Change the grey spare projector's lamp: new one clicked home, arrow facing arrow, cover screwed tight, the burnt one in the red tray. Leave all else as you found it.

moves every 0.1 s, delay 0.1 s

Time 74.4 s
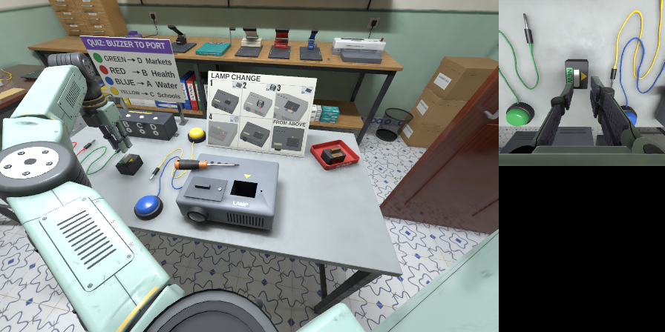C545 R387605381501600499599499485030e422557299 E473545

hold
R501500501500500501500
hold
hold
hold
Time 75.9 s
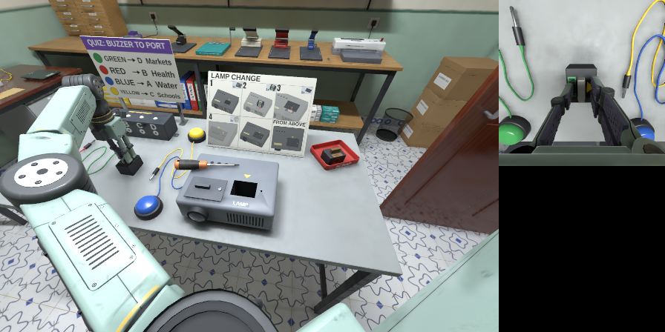C545 R386618382500600500598500482030e420563299 E473545

hold
hold
hold
hold
hold
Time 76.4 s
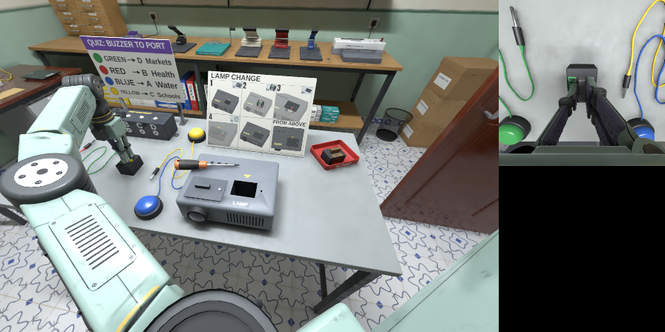C545 R386618382500600500598500482012e420563299 E473545

hold
hold
hold
hold
R500488500
R501474499500499500500
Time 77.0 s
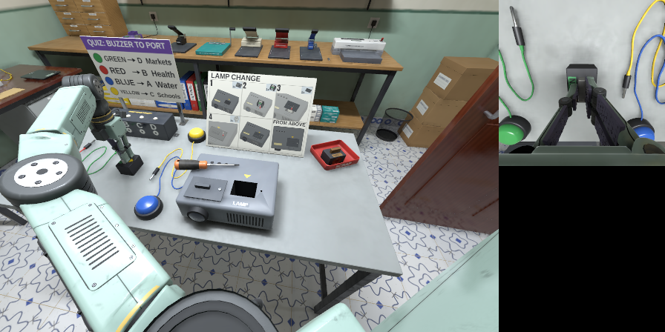C545 R386617382500600500598500482012e420563299 E473545

R505455497500498500500
R510443492500495500500e506468494
R519440485500491500500
R527445478500487500500
R536458471500483500500
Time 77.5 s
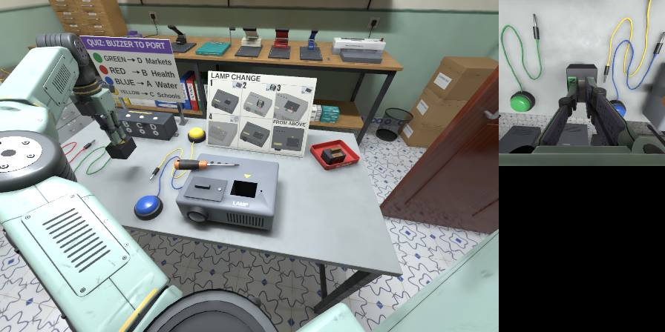C545 R394589376499600500600501495012e420546292 E473545

R543470466500480499500
R549480461499477499500e487482454
R552489459499476498500e486494458
R553496461499476498500e488499463
R555499463499475498500e489504471
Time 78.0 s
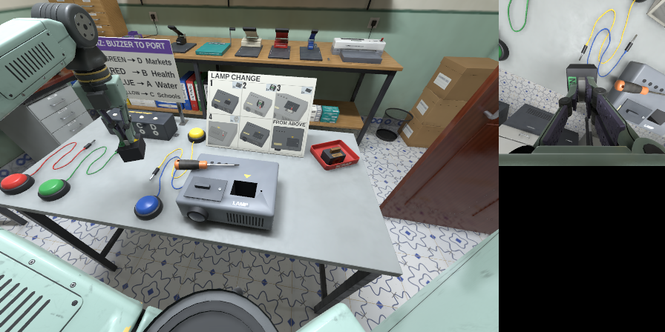C545 R419579356499600501593501536012e414537268 E473545

R558499468499475499500e494501480
R561500473499475499500e497502490
R563500480499474499500e499502501
R564500485500475499500e501502511
R565500490500476499500e504503521
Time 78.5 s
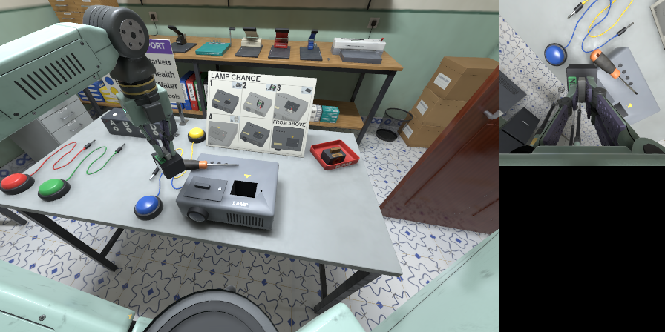C545 R451579343499600500567500574012e412538264 E473545

R566501493500475499500e508501528
R564503495500476499500e510502533
R564507494500477498500e512506539
R560514494500478498500e513505536
R551520496500481499500e513509535
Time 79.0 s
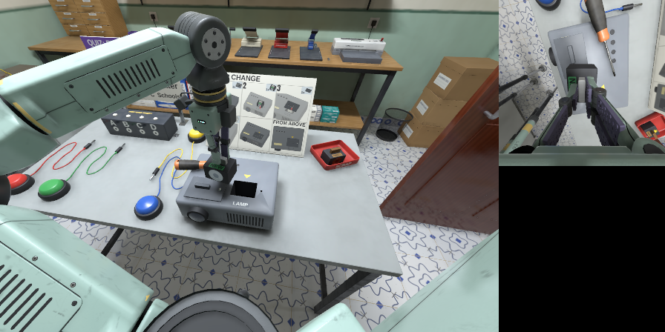C545 R486583339500600500529500596012e418539282 E473545

R532521497500488499500e508512525
R515518499500495499500
R504510500500498499500
hold
hold
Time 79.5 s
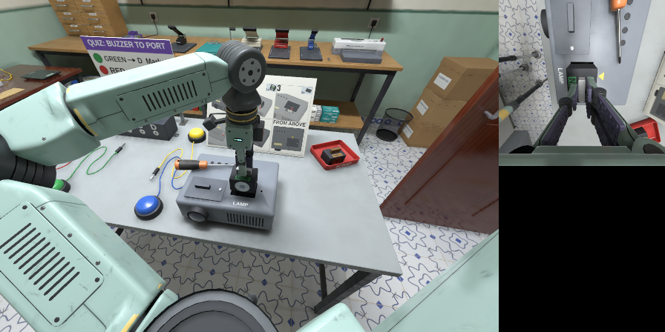C545 R495590339500600500517500599012e421542289 E473545

hold
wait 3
R500507500
R500514500
R500515500
R500512500
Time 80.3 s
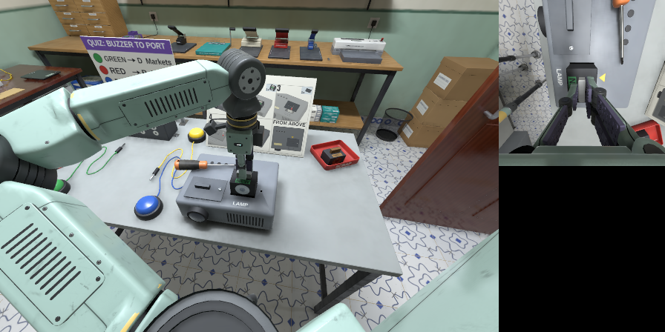C545 R495595339500600500517500598012e420544289 E473545

R500506500
hold
R500500500
hold
R500501500
R500508500
R500517500
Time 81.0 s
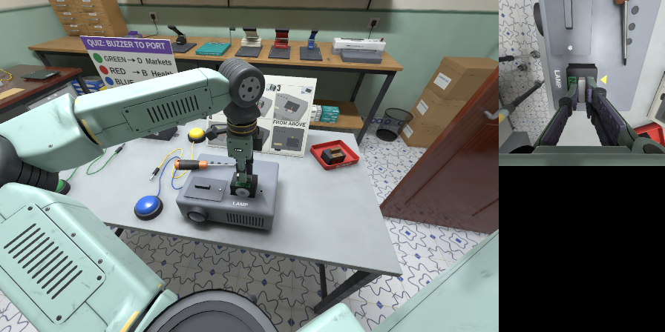C545 R495597339500600500517500598012e420545290 E473545

R500523500
R500524500e497512503
R500520500e497512503
R500516500
R500515500
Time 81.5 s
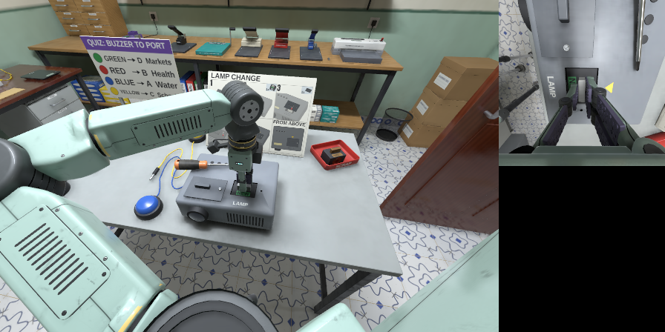C545 R495608339500600500517500599012e418550291 E473545

R500515500
R500517500
R500514500
R500509500
hold
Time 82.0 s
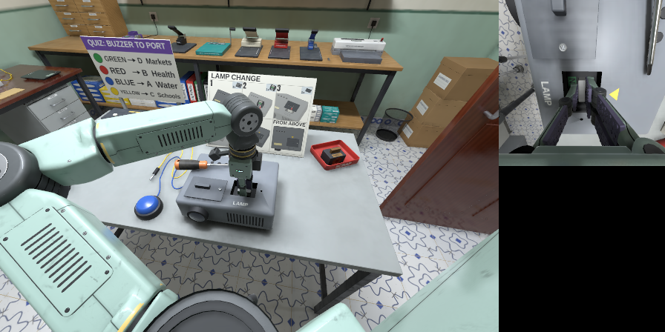C545 R495613339500600500517500598012e418552292 E473545

hold
R501505500
R501502500
R500500500
R500498500
hold
R501497500
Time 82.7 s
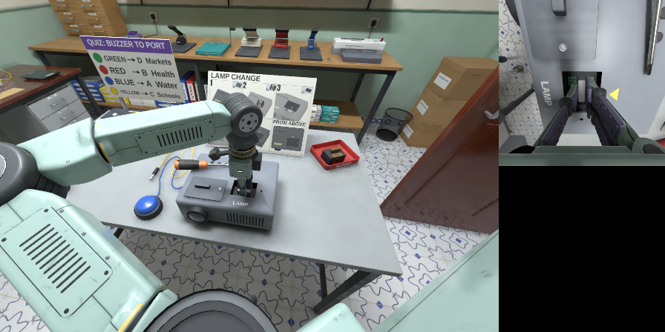C545 R495613339500600500517500598012e418551291 E473545

hold
hold
R500499500
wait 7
R500500500500500500510
hold
hold
hold
